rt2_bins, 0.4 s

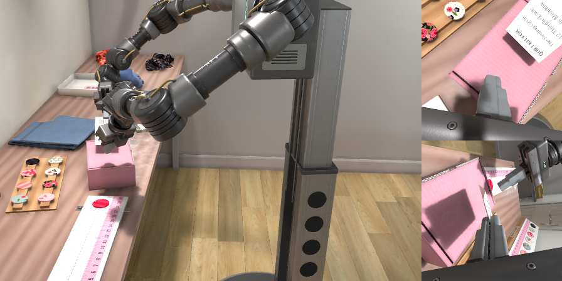R 554 -215 173, -1 91 -42, 3 42 91, 0. L 539 -40 130, 34 -46 -82, -81 -58 0, 0. Base. Camera 395 1449 809, -11 -91 -40, -99 12 2

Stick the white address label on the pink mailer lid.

0 130 148 123 128 124 146 255 128 128 128 128 128 128 254 128 128 128
